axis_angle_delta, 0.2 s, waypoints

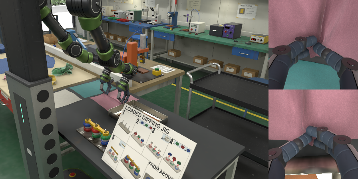R 508 -50 25, 0 0 -100, 100 -8 0, 0, tips 0 -11 144, 12 -3 146, -12 7 145. L 526 150 26, 2 -1 -100, -100 7 -2, 0, tips 0 8 145, 12 -3 148, -12 -13 145. Base. Camera -626 -1132 814, 69 60 -41, 66 -75 2

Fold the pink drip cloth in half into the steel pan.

right position: 0.0 0.0 0.7; rotation: -0.12 -0.99 0.03 0.5; thumb: 0.0 0.3 -0.1; index: 0.0 -0.4 -0.2; middle: 0.0 0.0 0.0
left position: -0.1 0.1 0.7; rotation: -0.04 0.98 -0.20 0.4; gripper: 0.0; thumb: 0.0 -0.8 -0.4; index: 0.0 0.8 -0.4; middle: 0.0 0.0 0.0
base: 0.0 0.0 0.0
